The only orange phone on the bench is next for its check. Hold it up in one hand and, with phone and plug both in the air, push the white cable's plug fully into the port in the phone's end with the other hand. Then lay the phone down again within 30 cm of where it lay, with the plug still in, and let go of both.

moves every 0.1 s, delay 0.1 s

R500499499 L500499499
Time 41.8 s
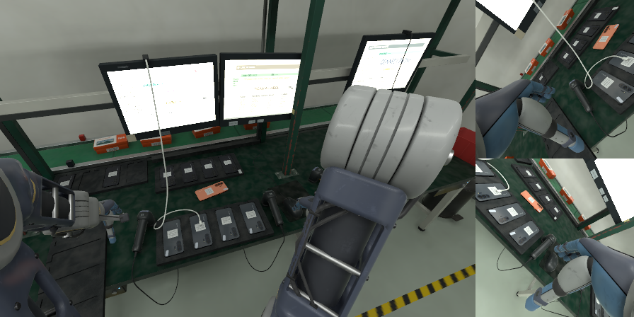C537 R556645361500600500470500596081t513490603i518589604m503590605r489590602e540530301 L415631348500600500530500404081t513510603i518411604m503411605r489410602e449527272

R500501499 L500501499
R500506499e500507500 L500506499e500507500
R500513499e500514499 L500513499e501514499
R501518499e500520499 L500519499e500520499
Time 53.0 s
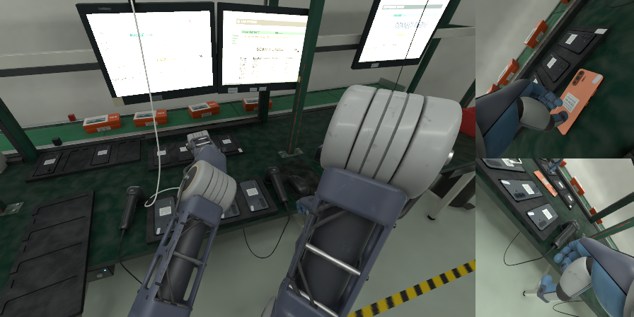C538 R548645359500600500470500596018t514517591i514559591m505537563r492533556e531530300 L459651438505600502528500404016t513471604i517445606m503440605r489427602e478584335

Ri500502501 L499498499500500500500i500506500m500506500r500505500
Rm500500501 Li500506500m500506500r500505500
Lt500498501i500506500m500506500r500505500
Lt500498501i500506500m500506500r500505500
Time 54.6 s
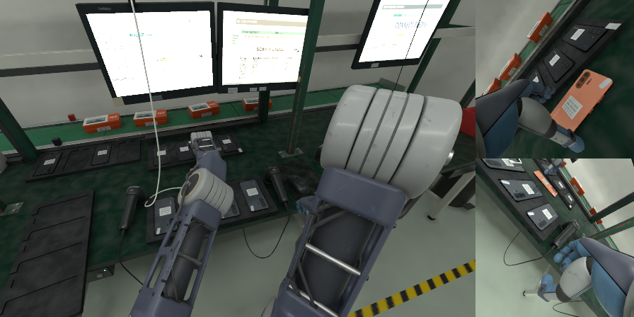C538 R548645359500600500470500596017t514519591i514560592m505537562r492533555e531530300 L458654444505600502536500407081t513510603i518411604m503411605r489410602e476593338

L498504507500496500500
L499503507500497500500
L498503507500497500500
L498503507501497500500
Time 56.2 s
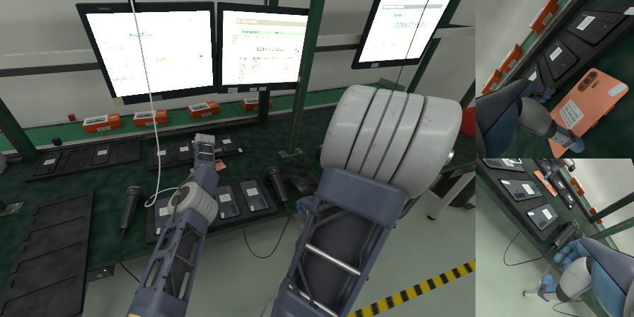C538 R548645359500600500470500596017t514519591i514560592m505537562r492533555e531530300 L456662450504600502545500411081t513510603i518411604m503411605r489410602e466609343

L498513498
L499510499
L499507499
hold
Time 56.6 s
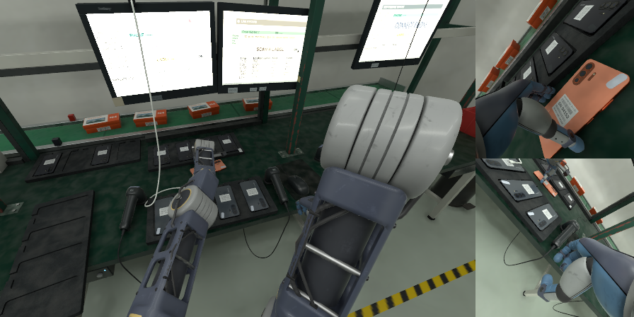C538 R548645359500600500470500596017t514519591i514560592m505537562r492533555e531530300 L455668450504600502546500411081t513510603i518411604m503411605r489410602e465612343

L500501498
hold
hold
Lt500496501i500505501m500506500r500506500
hold
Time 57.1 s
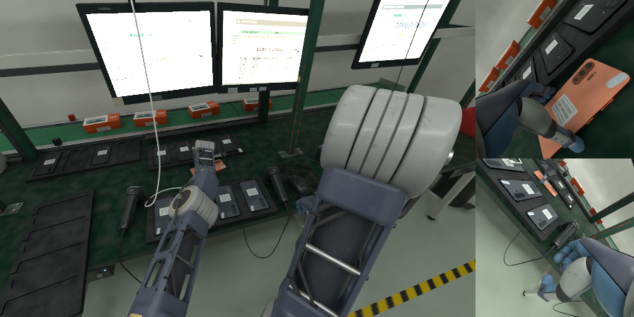C538 R548645359500600500470500596017t514519591i514560592m505537562r492533555e531530300 L455668450504600503546501411081t513510603i518411604m503411605r489410602e466612343

Lt500493501i500506501r500505500
Lt500493500i500505500m500507501r500506500
Lt500499500i500504500m500507501r500506500
Li500499500r500506500
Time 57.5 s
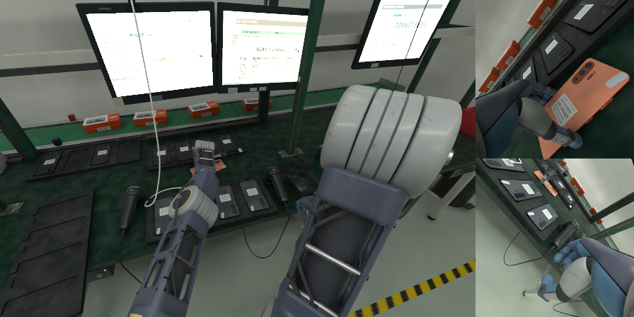C538 R548645359500600500470500596017t514519591i514560592m505537562r492533555e532530300 L455668450504600503546501411076t513505604i518418606m503413604r489417602e466612343

Lm500507501r500500501
Lr500499500
Lm500506501
Lt500497501m500501501
Lt500492501i500502500m500502500r500501500
Lt500488502i500505501m500504501r500502500
Lt500486502i500506501
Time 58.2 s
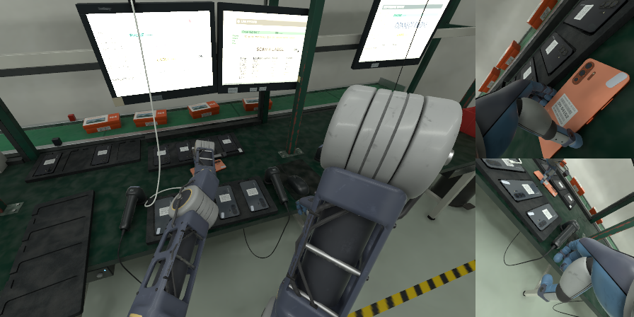C538 R548645359500600500470500596017t514519591i514560592m505537562r492533555e531530300 L455668450504600503546501411076t513505604i518418606m503416605r489419602e466612343

Lm500505501r500503500
Li500506501
hold
Lm500505500
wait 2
L500500496
L500500493
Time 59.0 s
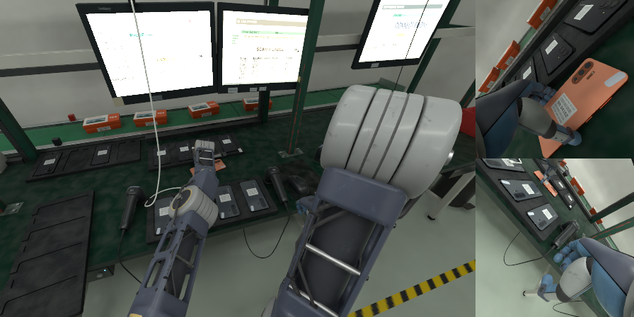C538 R548645359500600500470500596017t514519591i514560592m505537562r492533555e532530300 L455668450504600503546501411072t513503605i518418606m503417605r489419602e466612343

L500500489500501500500
L500500486500502500500i499507501r501504501
L501499485
L500499485499501500500t498490500i500508501
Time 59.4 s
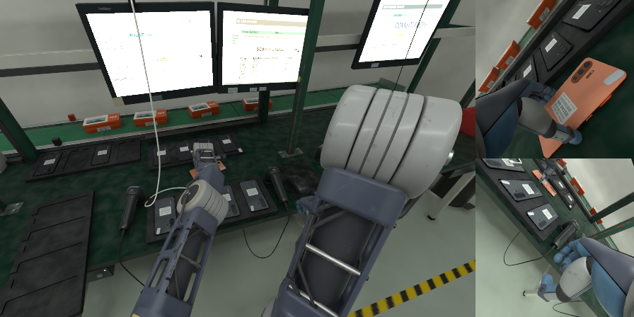C538 R548645359500600500470500596017t514519591i514560592m505537562r492533555e531530300 L455668446504600503544501410072t514502605i517417605m503417605r489419602e473605341

L500499487
L500499491500501500500
L501499495
hold
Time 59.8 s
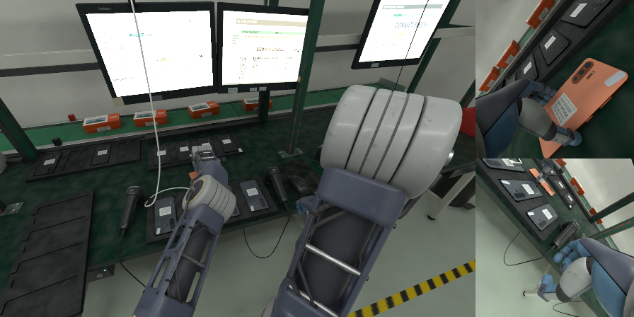C538 R548645359500600500470500596017t514519591i514560592m505537562r492533555e531530300 L455668441504600503543501410072t513503604i518419606m503418605r490419602e477599339

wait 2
Lt499494501i500503500m500501500r500501500
Lt501500500i500499500m501500500r500500501
Lt500502500i500498500m500498500r500498500
L500499499t500504500m500495500r500496500
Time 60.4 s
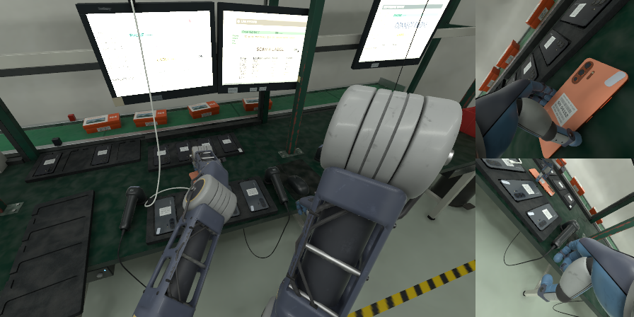C538 R548645359500600500470500596017t514519591i514560592m505537562r492533555e531530300 L455668441504600502543501410074t513504604i518417605m503418605r490418602e478599339

Lt500507499i500495499m500492500r500493500
Li500495499m500492500r500494500
Lt500503499m500494500r500496500
Lm500498500
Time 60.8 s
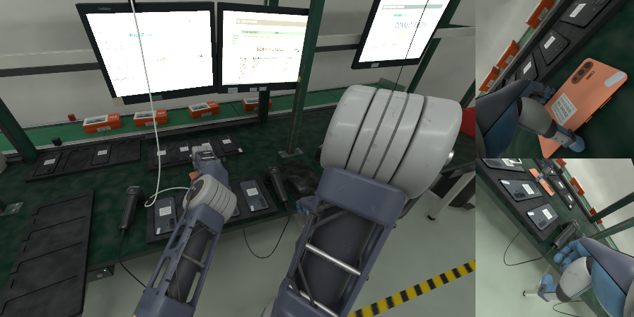C538 R548645359500600500470500596017t514519591i514560592m505537562r492533555e531530300 L455668441504600502543500410081t513510603i518412605m503410605r489412602e478599339

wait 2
Lm501501500
L502498500500499500500m501502501
L504498502500498500500
L506498503500498500500t500499500m500501500
L504500501
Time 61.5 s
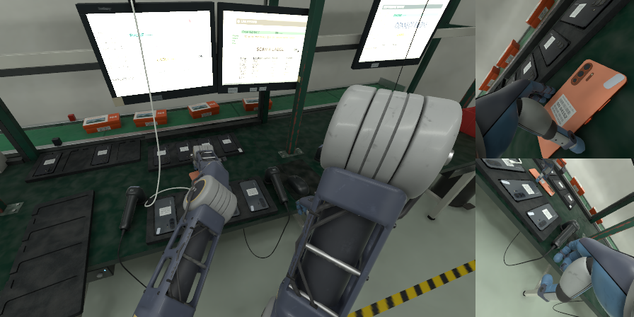C538 R548645359500600500470500596017t514519591i514560592m505537562r492533555e531530300 L456668442504600502544500410081t513511603i518411604m504410606r489410602e478600339

L502502500
hold
hold
hold
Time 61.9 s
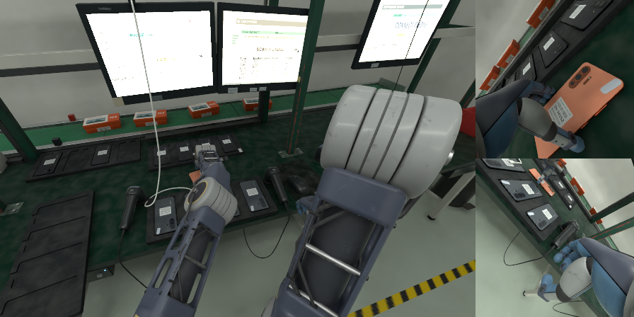C538 R548645359500600500470500596017t514519591i514560592m505537562r492533555e531530300 L457668442504600503545501411081t513510603i518411604m503410605r489410602e478601339

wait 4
Lm500500501
Lt499490501i500507501m500506500r500505500
hold
Lt500491501i500506500r500504500
Lt500498501i500503500m500506501r500504500
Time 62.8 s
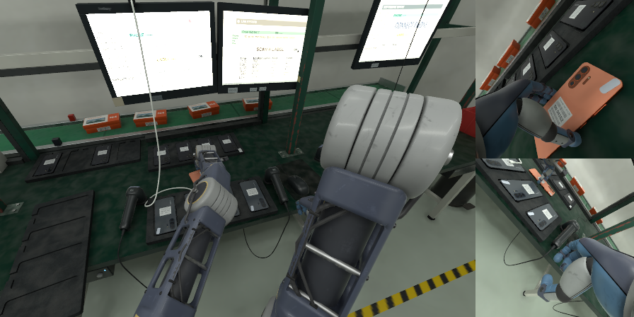C538 R548645359500600500470500596017t514519591i514560592m505537562r492533555e531530300 L457668443503600503545501411075t513503604i518417605m503413605r490415602e478601339

Li500500501m500507501r500504500
L500501498i500500501r500504500
Lt500499500r500499500
Li500499500m500506500
